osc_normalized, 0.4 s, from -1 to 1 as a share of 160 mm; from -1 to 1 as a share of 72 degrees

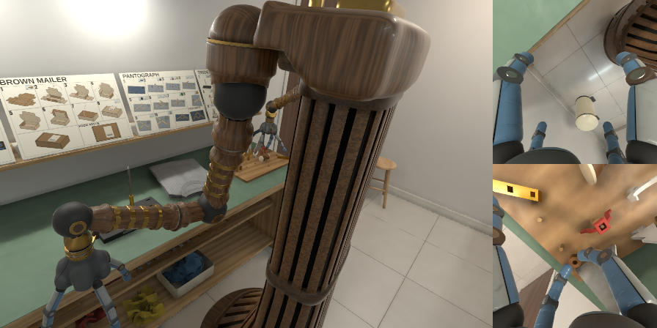R 552 -833 47, 0 1 -100, 100 -6 0, 195, tips 0 -149 154, 21 0 180, 0 140 161, -21 0 181. L 306 547 68, 0 0 -100, 0 -100 0, 195, tips 0 110 179, 110 0 179, 0 -110 179, -110 0 179. Base. Camera -283 774 791, 47 -76 -45, -82 -56 10

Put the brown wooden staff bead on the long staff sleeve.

[-0.002, 0.002, 0.041, 0.000, 0.000, 0.000, -1.00, 0.000, 0.000, 0.000, 0.000, 0.000, 0.000, 0.000, 0.000, 0.000, 0.000, 0.000, 0.000, 0.000, 0.000, 0.000, 0.000, 0.000, 0.000, -1.00, 0.000, 0.000, 0.000, 0.000, 0.000, 0.000, 0.000, 0.000, 0.000, 0.000, 0.000, 0.000, 0.000, 0.000, 0.000]
